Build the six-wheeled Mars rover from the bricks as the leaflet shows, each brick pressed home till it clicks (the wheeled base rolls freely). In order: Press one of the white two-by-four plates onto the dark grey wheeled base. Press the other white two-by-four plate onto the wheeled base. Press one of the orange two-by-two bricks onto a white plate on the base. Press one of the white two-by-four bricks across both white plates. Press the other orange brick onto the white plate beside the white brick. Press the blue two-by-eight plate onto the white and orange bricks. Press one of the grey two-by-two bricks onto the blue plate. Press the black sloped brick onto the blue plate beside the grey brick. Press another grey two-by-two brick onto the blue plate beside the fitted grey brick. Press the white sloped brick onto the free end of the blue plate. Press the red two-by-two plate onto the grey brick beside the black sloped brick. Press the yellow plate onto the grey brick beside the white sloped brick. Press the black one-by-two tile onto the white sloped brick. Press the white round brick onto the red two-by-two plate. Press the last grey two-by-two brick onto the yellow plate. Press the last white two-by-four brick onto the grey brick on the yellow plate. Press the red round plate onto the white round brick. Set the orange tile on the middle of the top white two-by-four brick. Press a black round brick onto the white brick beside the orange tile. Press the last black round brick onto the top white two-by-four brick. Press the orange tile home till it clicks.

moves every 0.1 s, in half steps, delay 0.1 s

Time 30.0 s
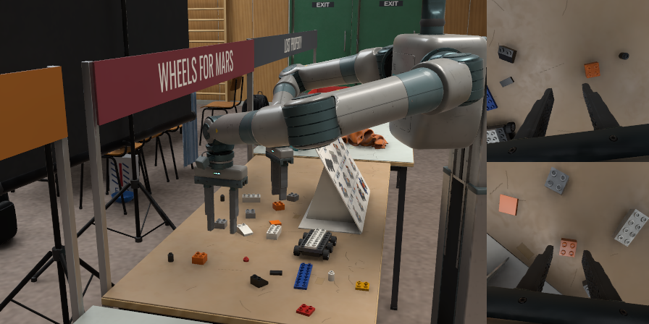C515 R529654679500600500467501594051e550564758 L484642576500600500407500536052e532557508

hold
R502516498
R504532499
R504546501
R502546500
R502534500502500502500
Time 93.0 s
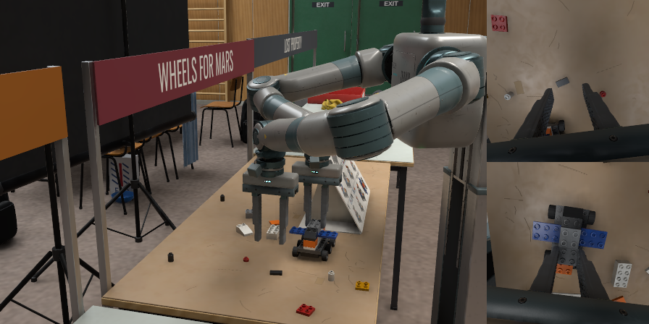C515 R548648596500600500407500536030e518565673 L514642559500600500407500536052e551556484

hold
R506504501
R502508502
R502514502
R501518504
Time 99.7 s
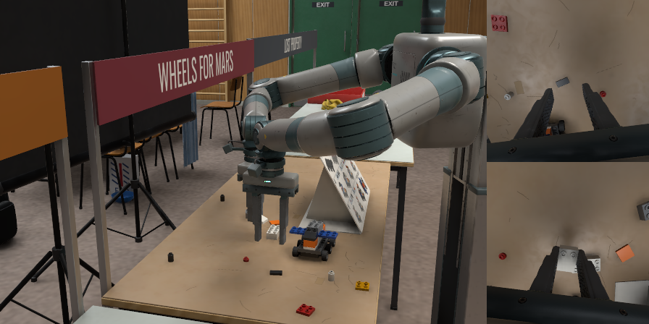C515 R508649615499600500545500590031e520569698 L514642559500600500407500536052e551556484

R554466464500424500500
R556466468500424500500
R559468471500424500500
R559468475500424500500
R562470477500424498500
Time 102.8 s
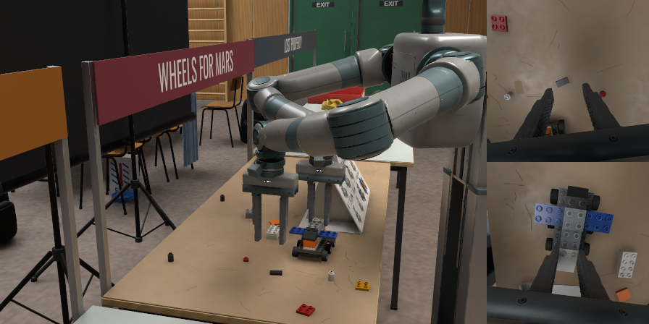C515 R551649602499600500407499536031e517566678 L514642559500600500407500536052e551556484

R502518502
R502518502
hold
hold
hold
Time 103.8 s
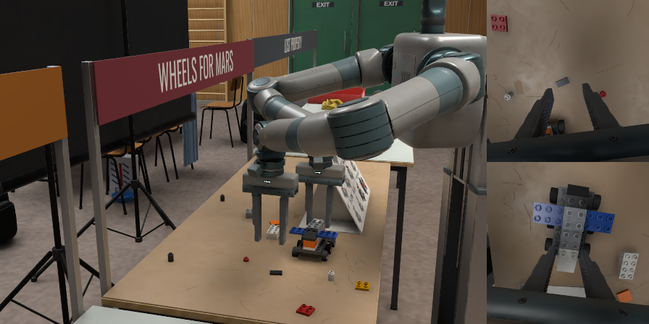C515 R551650602500600500407500536042e518567678 L514643559500600500407500536052e551556484

R504492501
R502476500
R504454503
R512426512
R526414526
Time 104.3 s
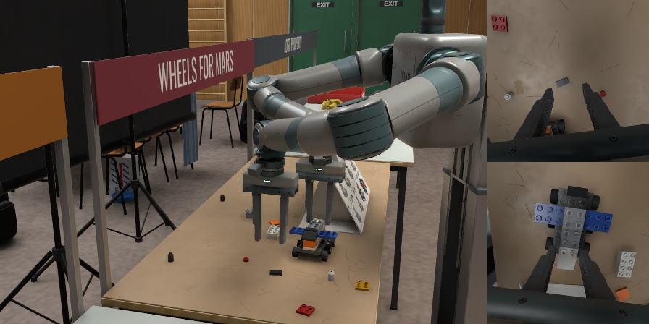C515 R551646602500600500407500536042e517565678 L514642559500600500407500536052e551556484

R537436538
R540468543
R532492531
R518500517
hold
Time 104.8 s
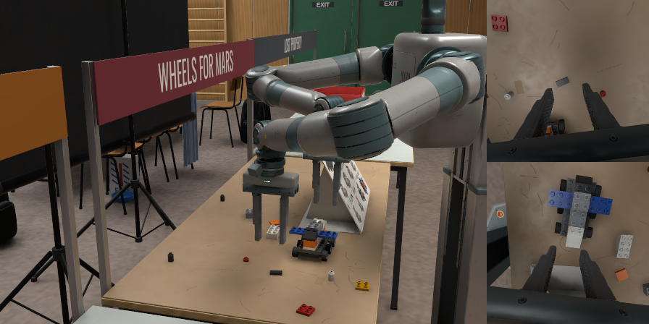C515 R557635609499600500407499536042e516558682 L514642559500600500407500536052e551556484

hold
hold
hold
B500500504
B500500517
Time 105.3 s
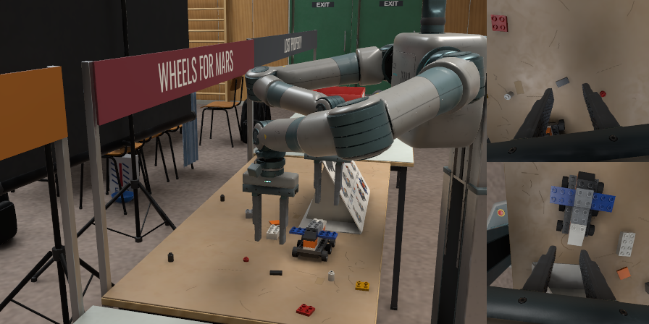C515 R558636609500600500407500536042e516558682 L514642559500600500407500536052e551556484

B500500534
B500500549
B500500559
L502498500 B500500563
B500500561
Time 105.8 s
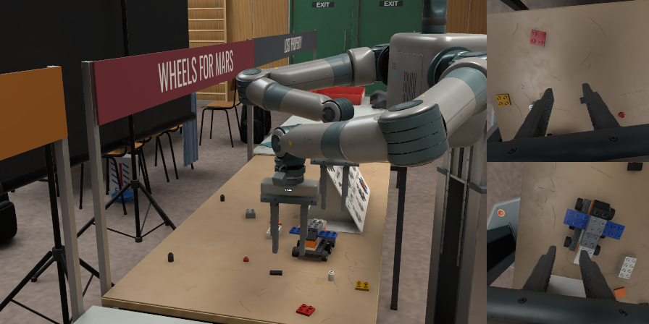C515 R561636596500600500402500521042e509558664 L526642539500600500402500520052e571556473

R501498504 B500500553
B500500539
B500500522
hold
hold
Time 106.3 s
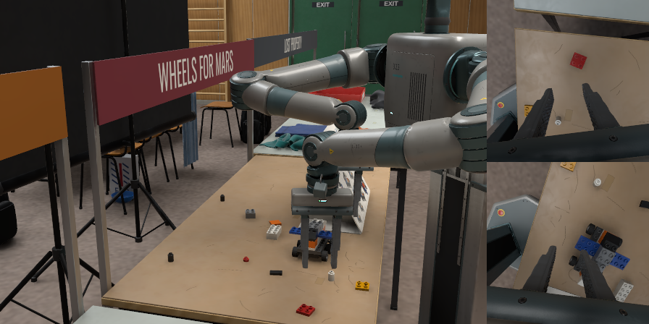C515 R566636584500600500400500506042e503558641 L540642523499600500400499505052e597556463

hold
hold
hold
R494478511500504500510 L495508495500510500500
R482462527500510500500 L488518488500520500500
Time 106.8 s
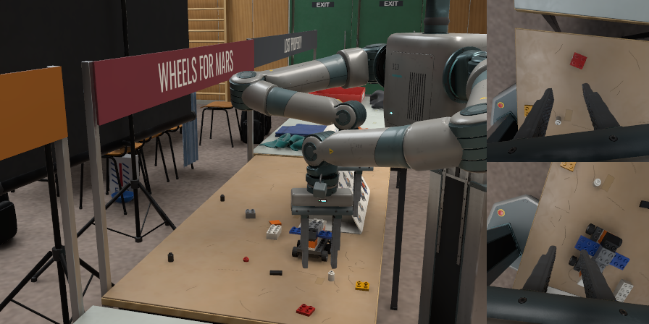C515 R566636585500600500400500506042e503558641 L540642523500600500400500506052e597556463

R458454558500520500500 L479526477500536500500
R436462587500528500500 L472530469500548500500
R420476607500538500500 L469532465500556500500
R415492614500544500500 L469532465498558500500
R415504616500548500500 L476534472498550502500
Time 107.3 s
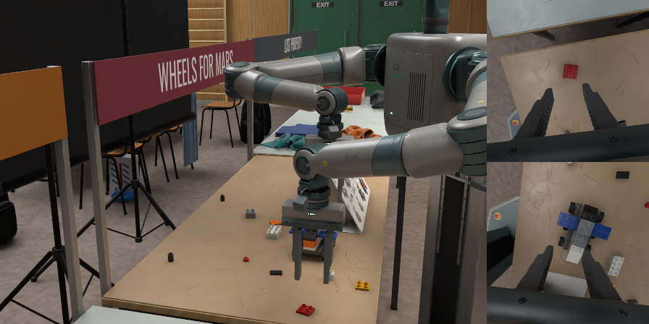C515 R554628599500600500403500524052e499553658 L534649517500600501406500535052e597557464

R417510615500550500500 L483534477500540502500
R418514613502552500500 L490526486500524502500
R418518611502552500500e531498665
R418520611502554500500e540494658
R418522613500552500500
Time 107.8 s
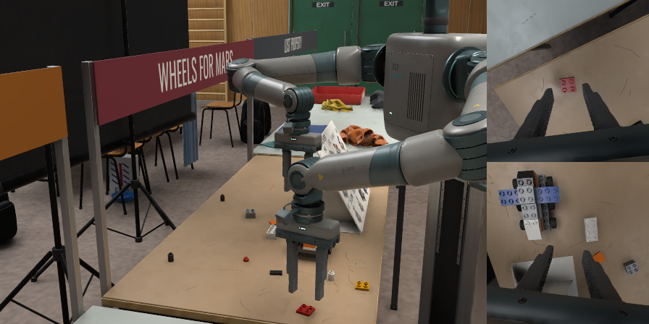C515 R536631622500600500418500558052e501553695 L531654513500600500416500555052e596560464

R418524613500552500500
R418526613500548500500
R416530612502546502500
R418532611502540502500 L502498500
R428534596502532502500
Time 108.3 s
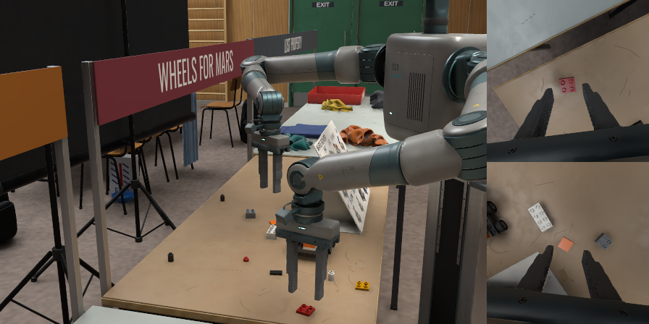C515 R518637645501600500444501583052e513553727 L531654513500600500416500555052e596560464

R444532576500522502500
R466522547e524496530
Re509496509
R497502506502502500500
hold
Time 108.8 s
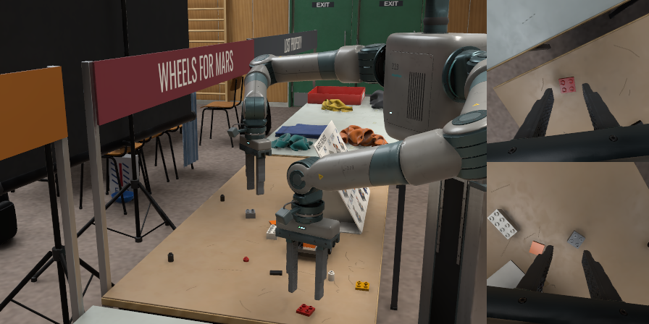C515 R508642658500600499455501589052e521553739 L531654513500600500416500555052e596559464

hold
hold
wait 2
R502498498
hold
R502498498
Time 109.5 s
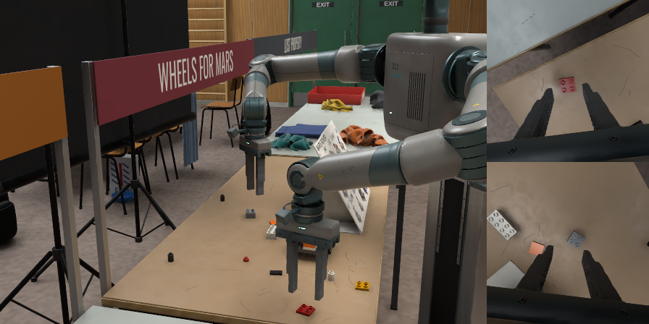C515 R508642657500600500456500590052e521553739 L531654513500600500416500555052e596559465

hold
hold
L504518501
L504538499
L504554501
L502554500
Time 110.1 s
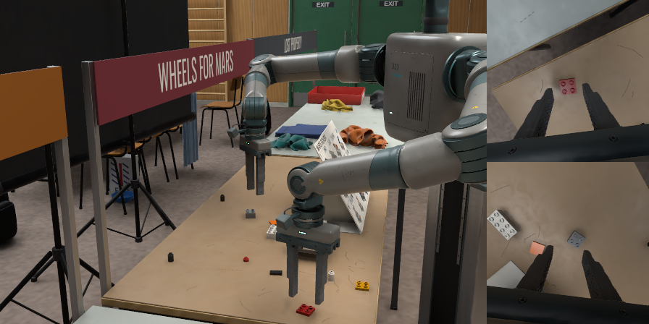C515 R508642657500600500456500590052e521553738 L531658513500600500416500555052e596561465

L502538500
hold
hold
hold
hold
L502498498500498500460
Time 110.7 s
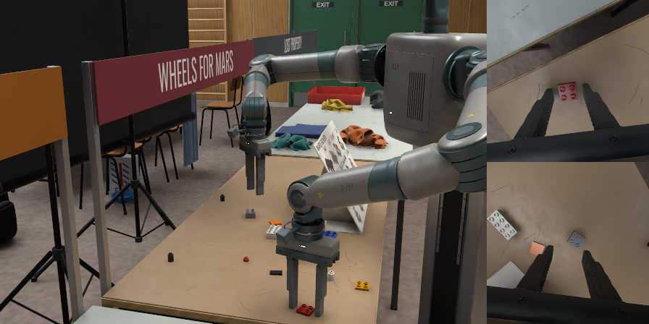C515 R508642657500600500456500590052e521553738 L531664513500600500416500555052e595565466

L502498500500498500460e491494503
L502498500500500500463
hold
L503486507500500500500
L506464515
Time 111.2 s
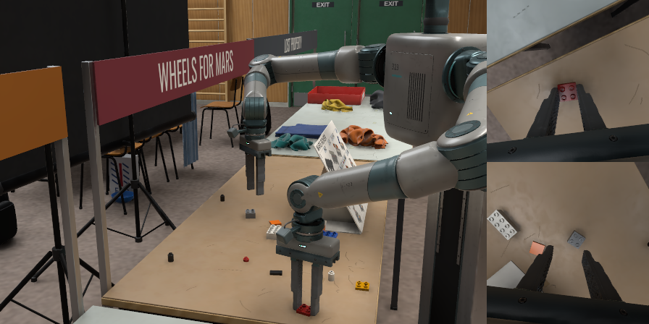C515 R508642657500600500456500590052e521553738 L531664513500600500416500555031e595564466

L510442542500496500500
L518426582500494500500
L524420617500492498500
L529424638500490498500
L530428646500488498500
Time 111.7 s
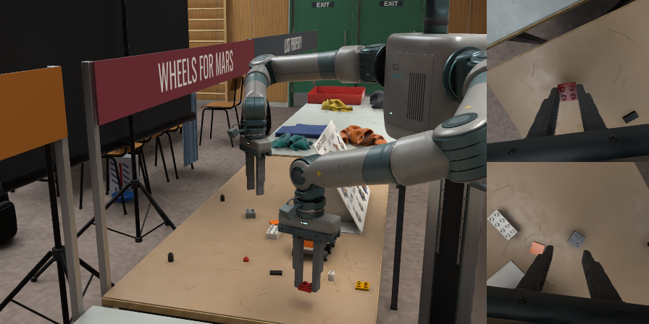C515 R508642657500600500456500590052e521553738 L533653524499600500415500552031e591560467

L531434649500488498500e414484557
L533438651500486500500
L533442651500486500500
L535448653500486500500
L534454655502488498500
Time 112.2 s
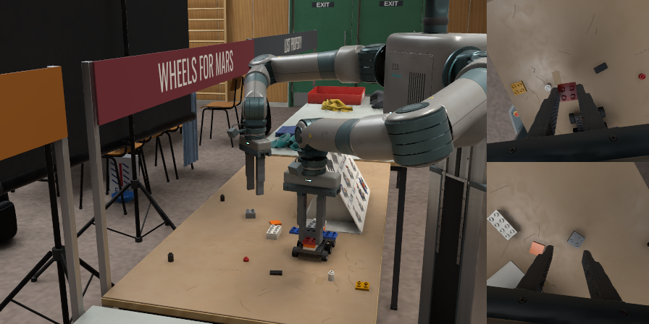C515 R508642657500600500456500590052e521553738 L539639556500600499410500544031e573558480

L532474647502490498500
R502498498 L528504630502492500500
L524528595500494500500
L516538555
L507530521
